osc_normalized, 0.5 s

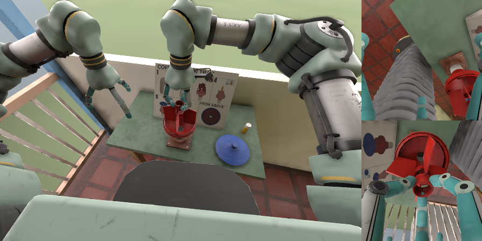R 433 39 1064, -2 2 -100, -92 39 3, 25, tips 0 -18 145, 19 12 146, -18 12 146. L 419 279 1059, -5 0 -100, 98 -17 -5, 142, tips 0 90 142, 78 -45 142, -78 -45 142. Base. Camera 101 8 1395, 61 5 -79, 8 -100 0

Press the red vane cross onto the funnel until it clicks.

[0.001, -0.001, -0.113, 0.007, -0.007, 0.000, 0.56, 0.000, 0.000, 0.000, 0.000, 0.000, 0.000, 0.000, 0.000, 0.000, -0.004, -0.001, 0.002, 0.000, 0.000, 0.000, -1.00, 0.000, 0.000, 0.000, 0.000, 0.000, 0.000, 0.000, 0.000, 0.000, 0.000, 0.000, 0.000]
